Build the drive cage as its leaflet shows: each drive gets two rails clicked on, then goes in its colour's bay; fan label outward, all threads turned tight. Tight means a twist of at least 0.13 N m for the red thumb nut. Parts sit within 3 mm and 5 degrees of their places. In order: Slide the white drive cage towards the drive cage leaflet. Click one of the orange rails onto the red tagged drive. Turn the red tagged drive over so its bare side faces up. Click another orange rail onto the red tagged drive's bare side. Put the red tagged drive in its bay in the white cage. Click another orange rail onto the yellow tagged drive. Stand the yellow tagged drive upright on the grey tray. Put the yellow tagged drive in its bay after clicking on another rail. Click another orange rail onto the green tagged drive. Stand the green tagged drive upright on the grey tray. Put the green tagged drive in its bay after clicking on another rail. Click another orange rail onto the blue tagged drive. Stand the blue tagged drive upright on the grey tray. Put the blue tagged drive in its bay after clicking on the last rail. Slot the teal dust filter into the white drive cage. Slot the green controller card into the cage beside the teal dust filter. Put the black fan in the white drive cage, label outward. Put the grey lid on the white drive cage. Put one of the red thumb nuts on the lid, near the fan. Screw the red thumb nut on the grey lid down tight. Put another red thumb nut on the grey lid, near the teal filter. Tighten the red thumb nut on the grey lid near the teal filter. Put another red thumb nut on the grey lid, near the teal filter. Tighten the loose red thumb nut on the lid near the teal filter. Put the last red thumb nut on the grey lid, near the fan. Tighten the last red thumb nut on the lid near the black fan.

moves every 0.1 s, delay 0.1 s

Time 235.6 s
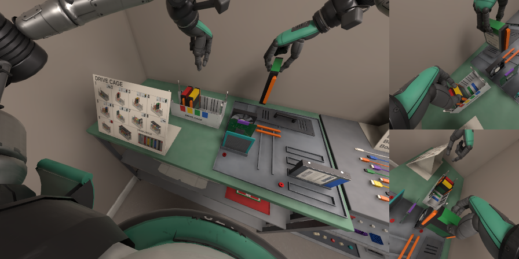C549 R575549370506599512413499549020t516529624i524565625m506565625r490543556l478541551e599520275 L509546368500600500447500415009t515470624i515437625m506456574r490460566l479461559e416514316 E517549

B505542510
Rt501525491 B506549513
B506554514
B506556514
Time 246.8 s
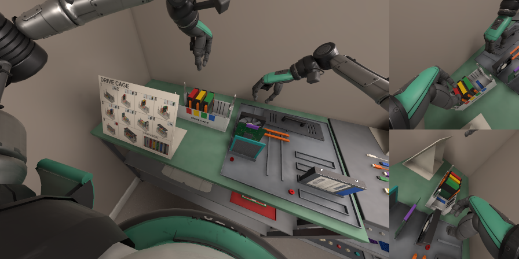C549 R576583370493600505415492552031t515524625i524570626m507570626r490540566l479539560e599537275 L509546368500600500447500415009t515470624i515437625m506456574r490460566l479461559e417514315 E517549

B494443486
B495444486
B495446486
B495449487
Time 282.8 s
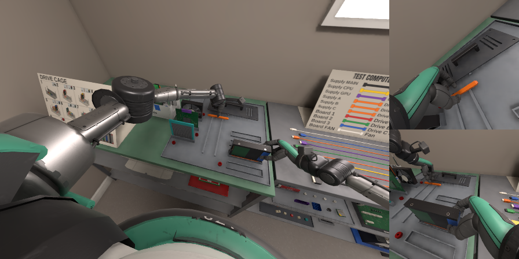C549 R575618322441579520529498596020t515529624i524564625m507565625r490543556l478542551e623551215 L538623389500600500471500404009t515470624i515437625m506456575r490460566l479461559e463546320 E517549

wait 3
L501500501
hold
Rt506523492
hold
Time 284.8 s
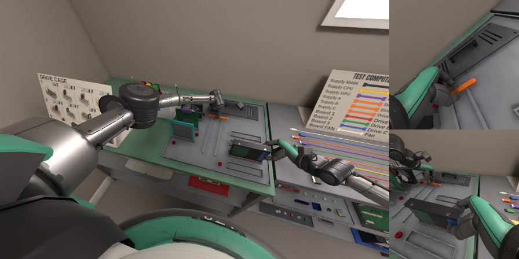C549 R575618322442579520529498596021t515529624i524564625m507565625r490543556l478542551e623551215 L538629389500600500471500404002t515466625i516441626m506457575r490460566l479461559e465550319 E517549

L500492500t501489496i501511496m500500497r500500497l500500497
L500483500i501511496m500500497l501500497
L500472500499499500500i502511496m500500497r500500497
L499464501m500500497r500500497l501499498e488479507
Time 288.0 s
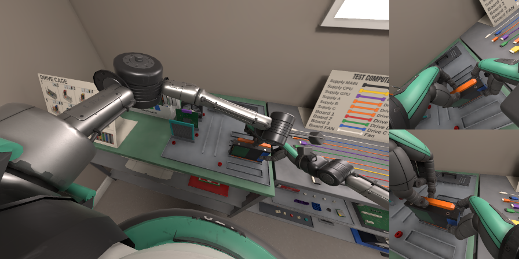C549 R575619322442579519529498596021t517529624i524564625m507564625r490543556l478542551e623552215 L560601323501600503472503404001t515465624i516443625m507455563r490457556l478458551e471534320 E517549

L498505495e504499499
L500505499
hold
hold
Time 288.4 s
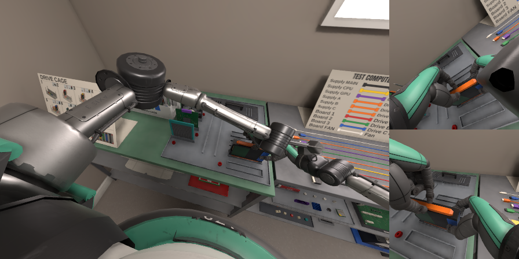C549 R575619322442579519529498596021t517529624i524564625m507564624r490543556l478542551e623551216 L559603322502600507474507404001t515465624i516443625m507455563r490457556l478458551e472534320 E517549

hold
Lt502491498i501508498
Lt500497499i500503499
Rt505523492m498488495 Lt500501500i500499500
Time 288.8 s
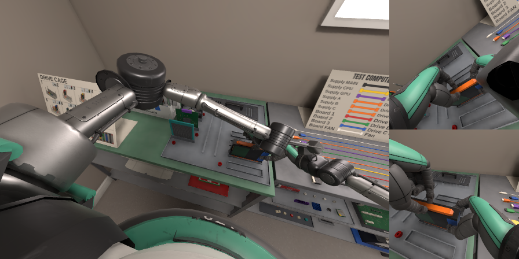C549 R575619322442579519529498596021t517529624i524564625m507564625r490543556l478542551e623551215 L559603322502600507474507404001t515465624i516442626m507455563r490457556l478458551e472534320 E517549

Lt500502500
L500499500t500502500i500498500
L500494498t500502500i500498500
L500490497t500497500i500503500m500501512r500503511l501503509
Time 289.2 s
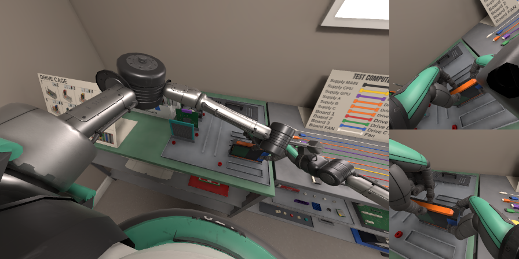C549 R575619322442579519529498596021t516529624i524564625m506564625r490543556l478542551e623551215 L559603322502600507474507404005t515467624i516441625m507455563r490457556l478458551e472534320 E517549

L500492498t500495500i500505500
hold
Lt500495500i501505500
Lt500495500i501505500
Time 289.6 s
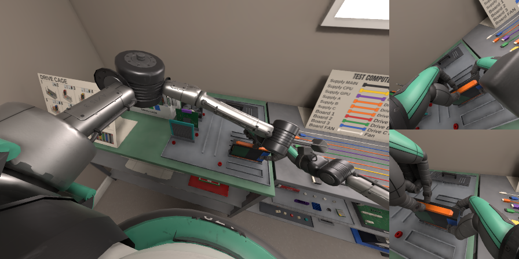C549 R575619322442579520529498596021t516529624i524564625m506564625r490543556l478542551e623551215 L559600321502600507474507404000t515463624i516445626m507456574r490460566l479461559e472533320 E517549

hold
Lt500497500
Rt504523492 L500503500t500495498i501507498m500500499r500500499
L500507500t501490496i502511496m500500497r500500497l500500498
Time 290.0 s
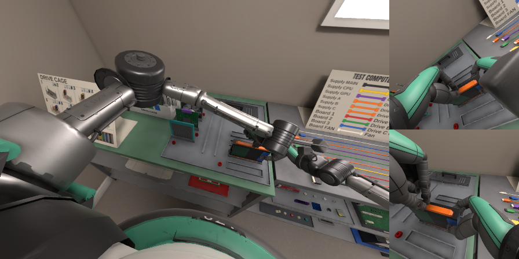C549 R575619322442579519529498596021t516529624i524564625m506564625r490543556l478542551e623551215 L559600321502600507474507404000t515460625i517448626m507456574r490460566l479461559e472533320 E517549

L500509501t500495498i500506498l501500497
L500509501m500500497r500500497
L500512500500500500500i500504499m500500497r500500497l501500498
L500515501i501503499m500500497l500499498
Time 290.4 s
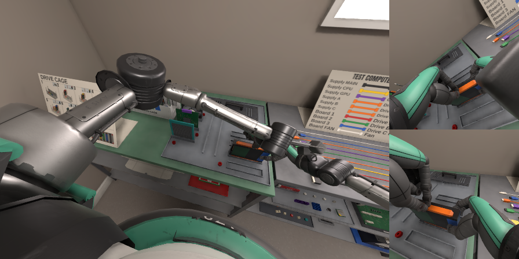C549 R575619323442579520529498596021t516529624i524564625m505565625r490543556l478542551e624552216 L560602321502600507474508404000t515461625i517451625m507456571r490460563l479461557e472534320 E517549

L500517501t501494498i501501499r500499498
L500518500t501494498i500499500m500500501r500499500l500500501
Lt501490498i500501500r500500501
L500516499t501488497i500502499
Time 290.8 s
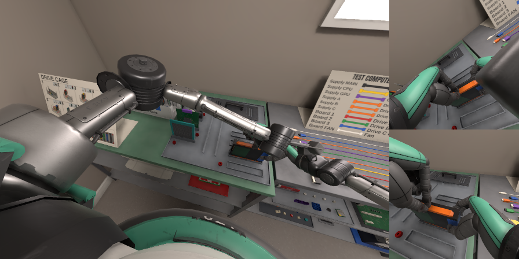C549 R575619323442579520529497596020t516529624i524564625m505565625r490543556l478542551e624552216 L560602322504600509474509404000t515464625i518454624m507456569r490459561l479460556e473535321 E517549

L500507498t501492498i500497501m500500502r500500502l500500501e501499500
L500497498t501501499i499490501m500500503r500500502l500500502e502494500
L500486499t500508500i498486501m500500504r500500502e499491501
L500478499t500509500i498488500r500500502l500500502e496489502
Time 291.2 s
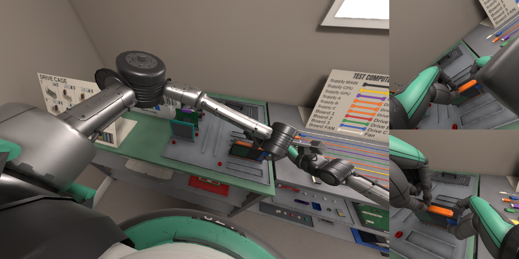C549 R575618322442579520529498596021t516529624i524564625m505564625r490543556l478542551e623551215 L559601321502600507474508404000t515461624i517447625m507456572r490459564l478461558e472533320 E517549

L499484499t500507500r500500502
hold
hold
hold
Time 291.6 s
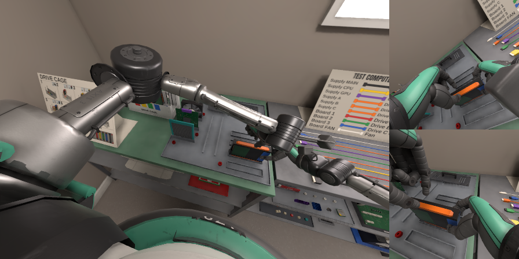C549 R575618322442579519529498596021t516529624i524564625m505564625r490543556l478542551e624551215 L559595320502600507474507404008t515470624i515437625m507456575r490459566l478461559e472530321 E517549

hold
hold
L490497503
R500499501t503523492m500489495 L478494506
R498491503498501499500 L462489512
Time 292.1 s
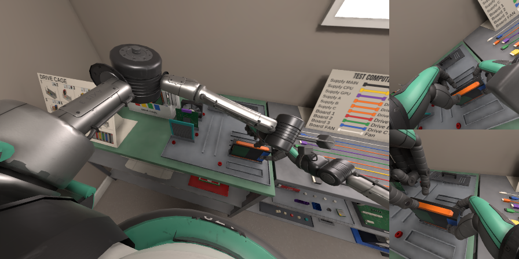C549 R575618322442579519529498596021t516529624i524564625m505564625r490543556l478542551e623551215 L558595321502600507473507404009t515470624i515437625m507456575r490459566l478461559e470530321 E517549

R494482505497501498500 L448486515e445486509
R489473506498500497500 L440486516499501500500e437484504
R485468505499500495500 L438488515499504501500e429487498
R481468505499500494500 L440492512498507501500e429491490
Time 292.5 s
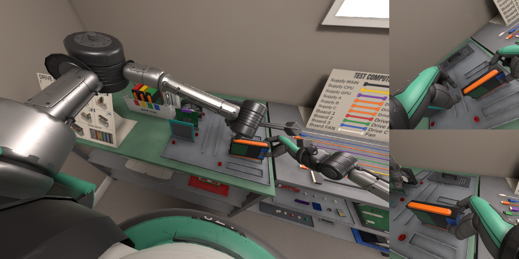C549 R572612323444581517529500596021t516529624i524564625m506564624r490543556l478542551e623551216 L537590327502600507473507404009t515470624i515437625m507456575r490459566l478461559e448525324 E517549

R477473506498500493500 L444499509497509501500e430496483
R474476507497500492500 L448502508497512501500e434498476
R472480508497500491500e493513528 L451507506497514502500e438502470
R470484508497499490500e489514533 L461507504497513502500
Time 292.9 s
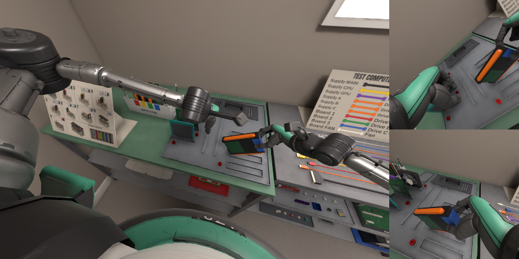C549 R563601326453587514530500595020t516528624i524564625m506564624r490543556l478542551e623553222 L513588332502600504460504409009t515470624i515437625m507456575r490459566l478461559e418522317 E517549

R469486509498499489500t502524492m500491497e485514537 L474503503498509501500
R475488506496500487500e485512539 L486504501498505501500
R484480504496500484500
R492476502495500483500 L500500500500500500500
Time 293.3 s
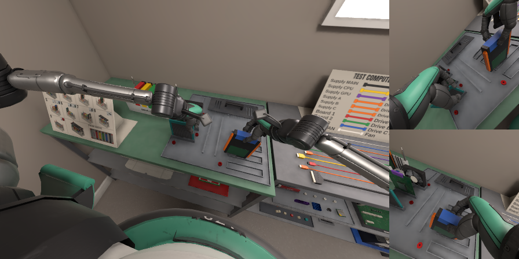C549 R551596330469594509530500595020t516528624i523564625m506564624r490543556l478542551e617560238 L501591333500600500447500415009t515470624i515437625m507456575r490459566l478461559e403524308 E517549

R496473501495500483500
R498466500495500484500 L500500499
R498458501496499486500 L500499499
R499450501498499492500
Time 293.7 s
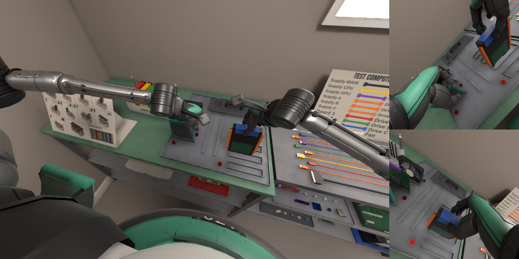C549 R549585330493600502530500595021t516529624i524564625m506564625r490543556l478542551e611557253 L500591333500600500447500415009t515470624i515437625m507456575r490459566l478461559e402524308 E517549

R501446502499499497500e496477519
R506447507500494498500e500474513
R511451514500489498500
R517464522500482498500
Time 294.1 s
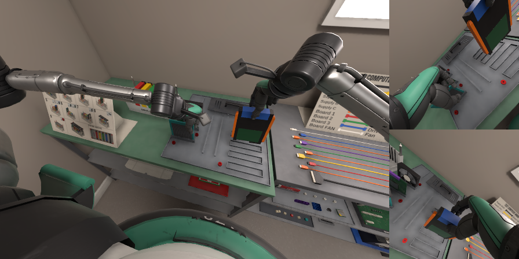C549 R550564331501600500526500597021t516529624i524564625m506564625r490543556l478542551e609548262 L501591333500600500447500415009t515470624i515437625m507456575r490459566l478461559e403524308 E517549

R521478529501477498500
R524488532501475497500
R524493532501474497500
R524494532502474497500
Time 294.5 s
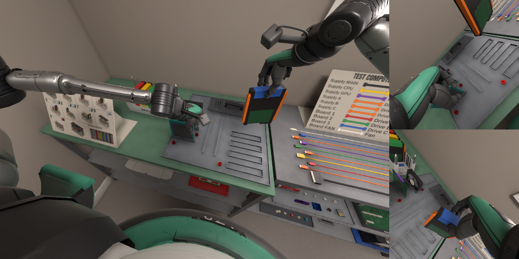C549 R558553341503600501499499600021t516529624i524564625m506564625r490543556l478542551e611543262 L501591333500600500447500415009t515470624i515437625m507456575r490459566l478461559e403524308 E517549

R524493532502474497500t501523492i498488496m500489496
R524493532502474497500
R523493532502474497500
R524493532501475497500
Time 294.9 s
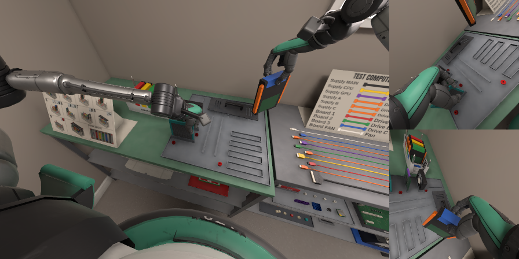C549 R570551357507600505456499590021t516529624i523564625m506564625r490543556l478542551e609541265 L501591333500600500447500415009t515470624i515437625m507456575r490459566l478461559e402524308 E517549

R523493531501476497500
R519494525502480497500
R513495517502485498500
R506496508501492498500
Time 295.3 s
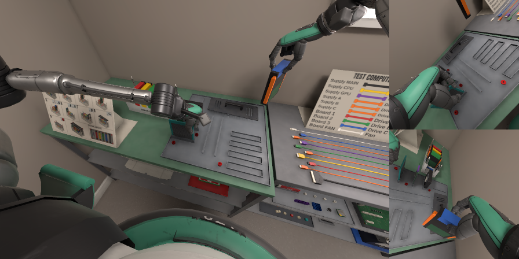C549 R579550369508599508430500572020t516529624i523564625m506564625r490543556l478542551e600534275 L501591333500600500447500415009t515470624i515437625m507456575r490459566l478461559e402524308 E517549

R501496501
R500497498501500499500
hold
hold
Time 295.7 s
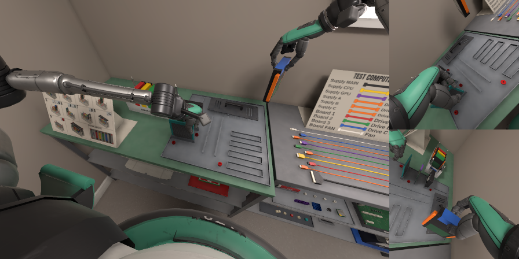C549 R581549372509599510423500564020t516529624i523564625m506564625r490543556l478542551e597532277 L501591333500600500447500415009t515470624i515437625m507456575r490459566l478461559e403524308 E517549

hold
R499497499
hold
R499496498 L499499498
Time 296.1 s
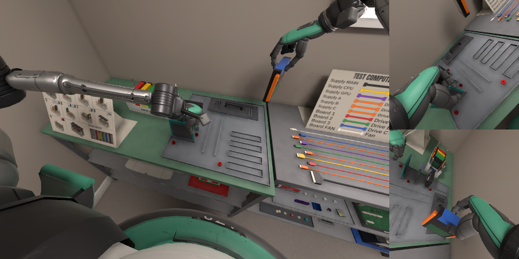C549 R581549372509599510423500564020t516529624i523564625m506564625r490543556l478542551e597532277 L501591333500600500447500415009t515470624i515437625m507456575r490459566l478461559e402524308 E517549

hold
R499496499 L499500499
hold
hold
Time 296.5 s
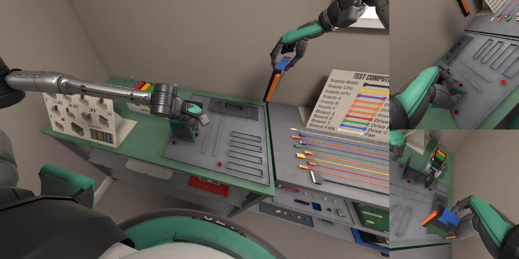C549 R581549372509599510423500564020t516529624i523564625m506564625r490543556l478542551e597532277 L500591333500600500447500415009t515470624i515437625m507456575r490459566l478461559e402524308 E517549

Rt500523492i499489496m499489495
B501505503
B502514510
B503524517
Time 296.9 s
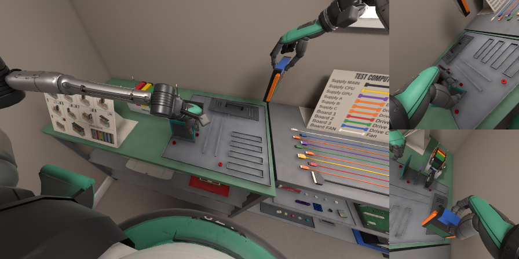C549 R581549372509599510423500564020t516529624i524564625m506564625r490543556l478542551e596532278 L500591333500600500447500415009t515470624i515437625m507456575r490459566l478461559e401524308 E517549

B503533523
B504542528
B505549533
B506554537
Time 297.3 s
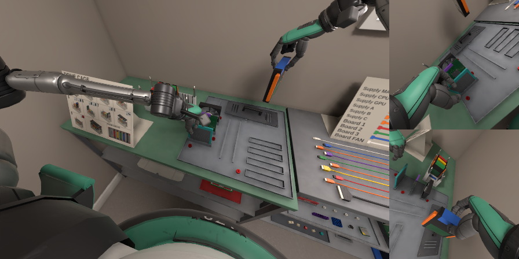C549 R581549372509599510423500564020t516529624i524564625m506564625r490543556l478542551e600532275 L500591333500600500447500415009t515470624i515437625m507456575r490459566l478461559e405524308 E517549

B506558539
B506560541
B505560541
B505558540
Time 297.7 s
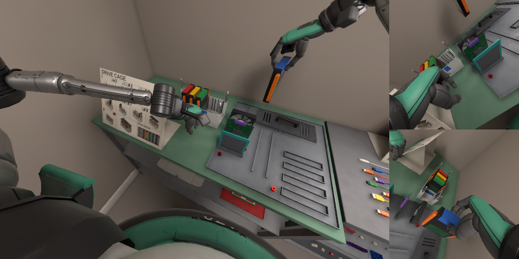C549 R581549372509599510423500564020t516529624i524564625m506564625r490543556l478542551e597532277 L500591333500600500447500415009t515470624i515437625m507456575r490459566l478461559e402524308 E517549

B505555537
B505550534
B505543529
B504534524
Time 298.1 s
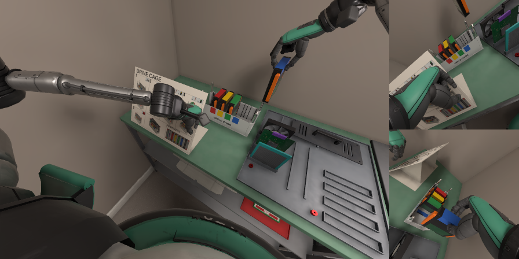C549 R581549372509599510423501564020t516529624i524564625m506564625r490543556l478542551e601532275 L501591333501600500447500415009t515470624i515437625m507456575r490459566l478461559e406524307 E517549

B503526518
B502516511
hold
hold
